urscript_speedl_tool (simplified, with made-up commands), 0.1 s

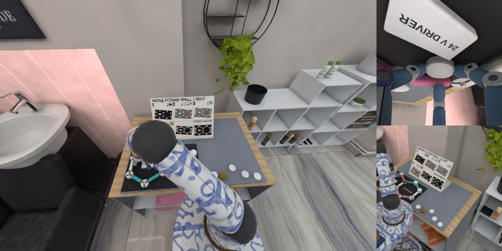R -296 710 397, -30 88 36, -95 -23 -21, 35, tips 0 -29 146, 23 18 146, -16 9 143. Base. Head -4 47. Camera 749, 0 73 68, 100 0 0

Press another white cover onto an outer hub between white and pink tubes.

speedl(in_tool([-0.021, 0.005, -0.046, 0.00, 0.00, 0.00]), a=5)
rq_move(218)
set_thumb([0.000, 0.000, 0.000])
set_index([0.001, -0.017, -0.007])
set_middle([0.000, 0.000, 0.000])
set_base([0.000, 0.000, 0.00])
set_head([0.00, 0.00])
